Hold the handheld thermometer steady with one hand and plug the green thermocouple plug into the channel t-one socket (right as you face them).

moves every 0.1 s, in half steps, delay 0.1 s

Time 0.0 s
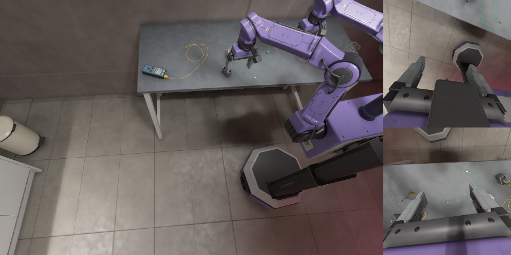C566 R636680445500600500403500478094e708643406 L555680406500600500597500522094e622623355

hold
B500500502
B500500508
B500500517
B500500527
L497500496 B500500536
R496500498 B500500544
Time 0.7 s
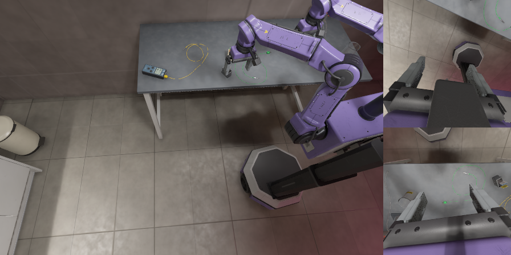C566 R632680444500600500404500474094e706643407 L552680401500600500597500526094e622623353

B500500551
B500500558
L499500497 B500500565
R499500497 B500500572
B500500577
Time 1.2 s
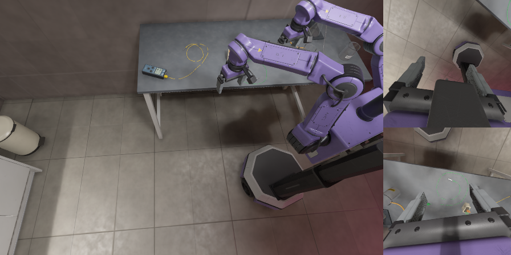C566 R612680432500600500410500457094e691643410 L542680376500600500590500543094e619623341

B500500581
B500500584
B500500587
B500500589
B500500591
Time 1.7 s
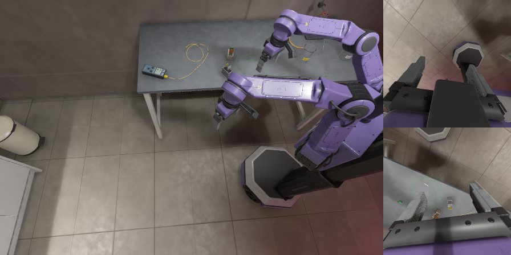C566 R587680409500600500426500433094e669643409 L535680334500600500574500567094e619623323

L501500498 B500500591
B500500590
B500500587
B500500585
L502498501 B500500581
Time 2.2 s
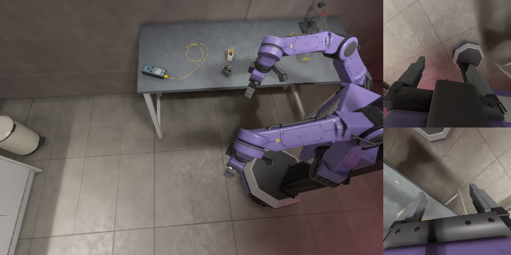C566 R568680375500600500450500413094e646643401 L542680289500600500550500587094e624623304

B500500577
B500500571
B500500565
B500500558
B500500551
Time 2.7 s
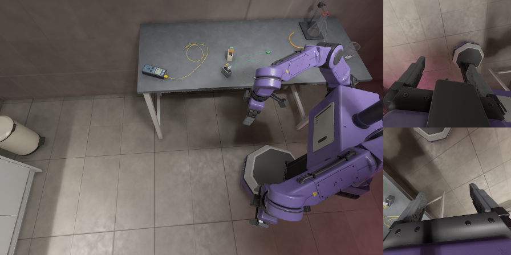C566 R561680344500600500474500403094e629643389 L558680254500600500526500597094e634623290

L498500504 B500500543
B500500535
L498500504 B500500526
R500500504 B500500518
L498498504
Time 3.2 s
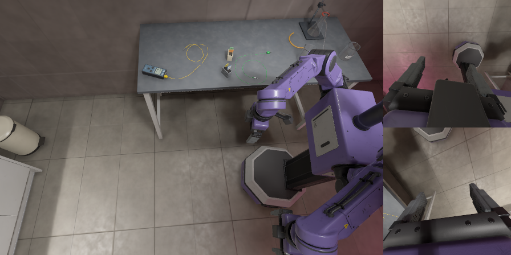C566 R560680327500600500488500401094e622643381 L570680237500600500512500599094e640623283

B502500502
B508500499
B515500500
B523500500
R493502501 B530500500
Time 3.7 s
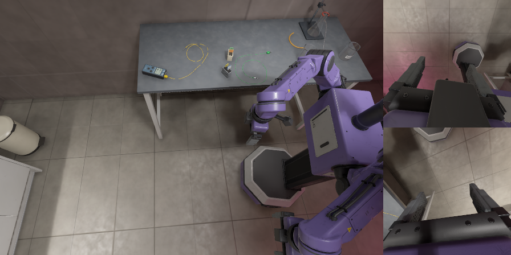C566 R558680326500600500490500401094e618643381 L569679236499600500510500599094e638623283

B537500500
B542500501
B548500501
B554500501
B560500500
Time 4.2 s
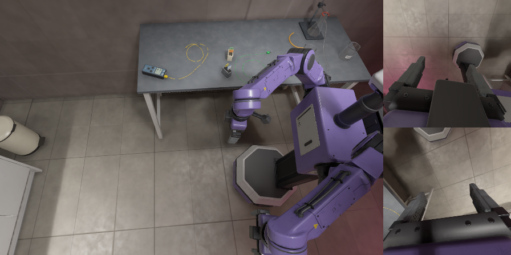C566 R539680327500600500490500401094e599643383 L551679238500600500510500599094e620623285

B564500501
B568500501
B572500501
B575500501
B577500501
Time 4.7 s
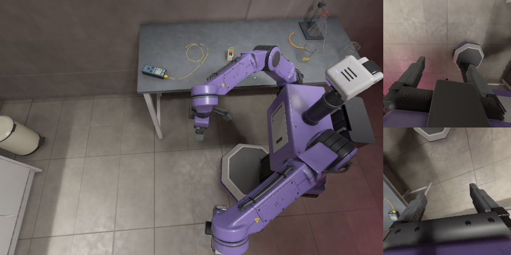C566 R507680330500600500490500400094e567643386 L518679240500600500510500600094e587623288

B578500501
B579500501
B579500501
B579500501
B578500501
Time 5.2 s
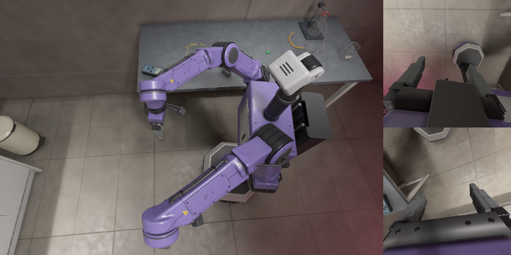C566 R468680334500600500490500400094e528643390 L479680244500600500510500600094e549623292

B576500501
B574500501
B571500501
B567500501
L502500501 B562500501
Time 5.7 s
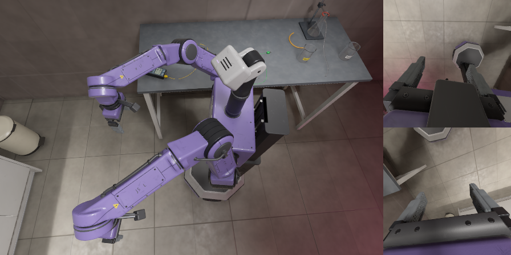C566 R430680337500600500491500400094e490643393 L442680247500600500509500600094e511623295

B557500501
B552500501
B546500500
B540500500
B534500500
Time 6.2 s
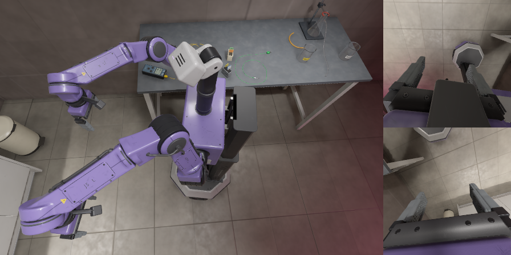C566 R402680339500600500491500400094e462643395 L414680250500600500509500600094e483623298

B527500501
B520500501
B512500500
hold
B501500495
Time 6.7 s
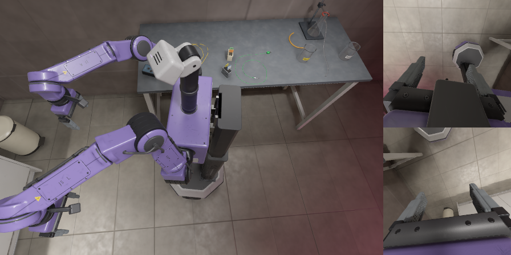C566 R389680340500600500491500400094e449643396 L402680251500600500509500600094e471623299

B500500488
B500500478
B500500469
B500500460
R500500504 L498498504 B500500453
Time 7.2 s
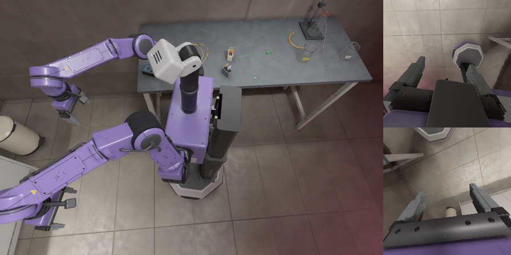C566 R389680346500600500486500401094e452643400 L397680256500600500514500599094e468623301

B500500445
B500500438
B500500431
L500500504 B500500426
R501500503 L501500503 B500500421
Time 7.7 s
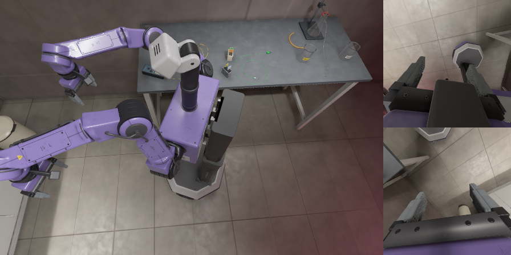C566 R391680371500600500467500406094e463643410 L381680280500600500533500594094e460623310

L501500503 B500500417
B500500414
B500500412
B500500410
B500500410
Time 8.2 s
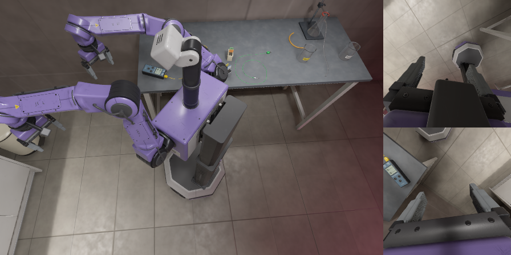C566 R402680404500600500441500419094e483643422 L367680321500600500559500581094e451623327

B500500411
B500500413
B500500415
B500500418
B500500422
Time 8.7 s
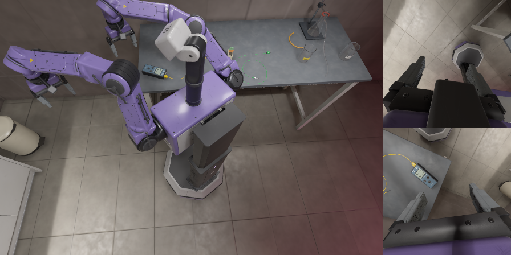C566 R424680435500600500420500441094e506643427 L365680366500600500580500559094e447623346

B500500428
B500500434
B500500441
L499500497 B500500448
B500500456
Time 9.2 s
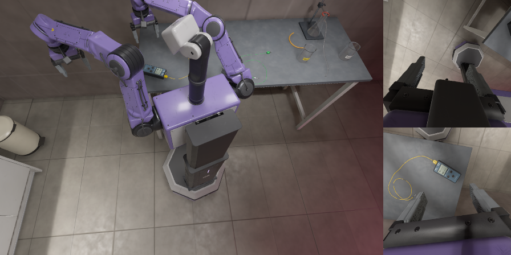C566 R448680453500600500408500462094e525643426 L374680401500600500593500538094e448623362

R499500497 L499500497 B500500465
B500500474
L499500497 B500500483
R496498498 L497500496 B500500491
hold
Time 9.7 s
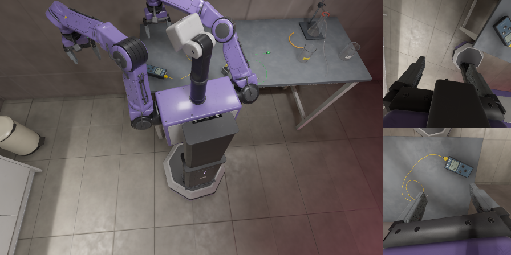C566 R460680460500600500404500473094e534643424 L381680417500600500596500527094e450623369

hold
hold
hold
hold
R510502502500508500500 L502502501500502500500
R522506506500518500497 L505504504502506501500
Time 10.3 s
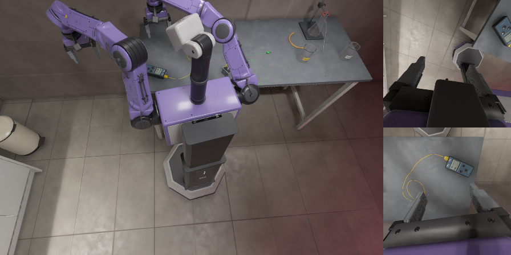C566 R461680460500600500404500473094e534643424 L381680417500600500596500527094e450623369

R546514510500536500500 L507508510502510501500
R568520516500552500497 L511512514504514502500e510502502
R593526523500570500500 L516518518506520501500e513502506
R609532527500582500496 L520524523508526502500e516502508
R619536529500592500500 L524528529511532501500e515502505
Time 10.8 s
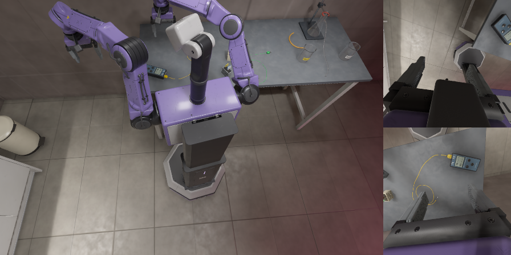C566 R469683462500600500400500498088e544639426 L382681419499600502598500520094e451624369

R623538529500594500497 L526532534511536501500e515502505
R623538529500596500500 L531536539511540501500e512504503
R625538530498596499497 L533540542513544500500e509502504
R624538532498598499500 L535542543514548498500e504502502
R624538532498598499497 L535544543514548498500
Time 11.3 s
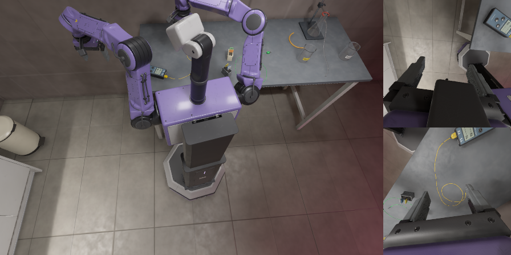C566 R493690468500600501418499558078e566636427 L387688425500600509600500495094e454624371

R623538531500598500500 L535544543514548498500
R623538529500596500496e582502476 L537544544513548495500
R623538529500596500500 L537542544513548495500
R623538529499596497497 L538542542514548493500
R624538532499598497500 L538542542514548493500
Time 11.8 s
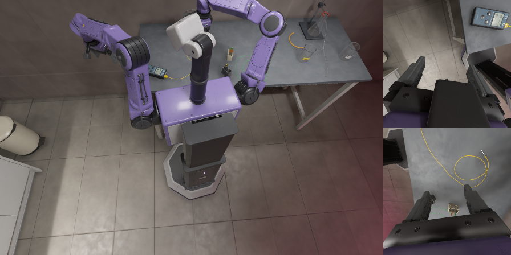C566 R518698475499600500472500596071e584637424 L394697434507598517593500462094e452624371

R624538532499598497497 L538542542512548493500e465502508
R624538532500598500500 L538542542512548493500e463504514
R624538532501596498497 L538542542511548492500e458506518
R624538532501596498500 L539542540511548490500e453508520
R623538531499596497497 L539542540510548489500e451512524
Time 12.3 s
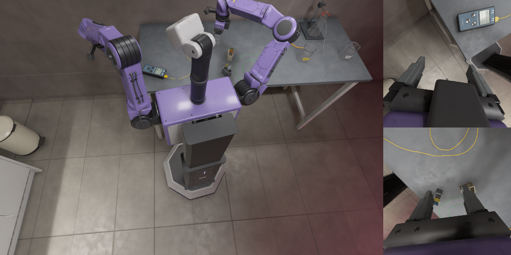C566 R542706481499600500538500593062e598640419 L402705443518596521575500434094e444624372

R623536531501596498500 L539544540510548489500e451516525
R624536532501596498496 L539542540510548489500e451520530
R626536532501596498500 L539542538508548488500e449524534
R626538532500598500497 L539542538509548486500e451528539
R624538532498598499500 L538542537507548486500
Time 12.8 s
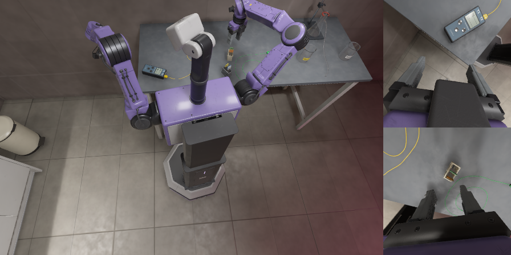C566 R567713487499600500587500550055e607644415 L409714451532593518549500413094e435628378

R623538533501598498497 L537544535507548486500
R623538533499596497500 L538544533504548486500
R626536532501596498497e515518505 L539546529504548486500
R626536532501596498500 L540546528502546486500
R626536532501598498496 L540546523502546486500
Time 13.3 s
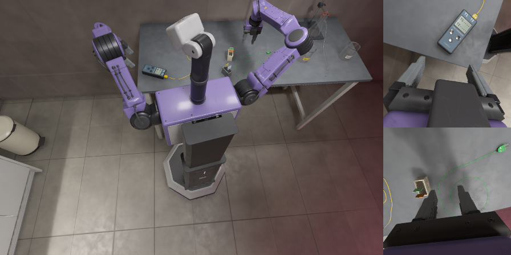C566 R591721494499600500599501485046e613649415 L417723458545589508518500402094e425635387

R624538532499598497500 L538546518500544487500
R623540531499598497497 L535544514500542487500
R617548528501596498500 L531540510501538489500
R609556527501594498500 L528536506500534491500
R593562523501586498500 L522530504499528493500
